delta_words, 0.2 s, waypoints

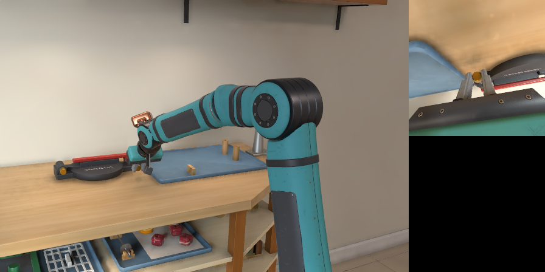R -212 491 1381, -31 74 60, -89 0 -46, 21. Camera 530, 1 26 97, 100 -4 0

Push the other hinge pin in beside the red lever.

R left 3 up 1 away 8 close 21
